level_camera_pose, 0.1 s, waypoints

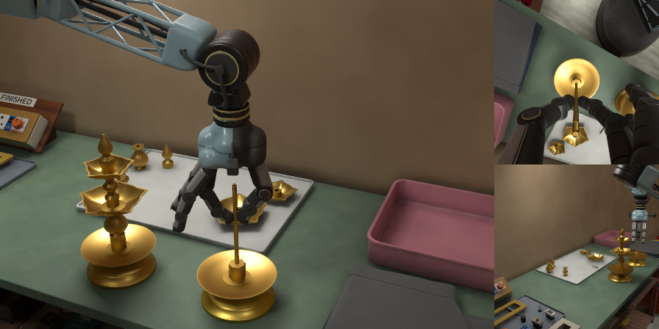R -33 589 943, 0 100 0, -100 0 2, 3, tips 0 -15 176, 30 95 176, 0 11 178, -30 105 172. Base. Camera 780, -1 46 89, 100 2 0
R492647486500600500400500502003t500500500i500500500m500500500r500500500 B500500500

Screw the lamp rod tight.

R492647486500600500400500501000t500499500i500501500r500498501
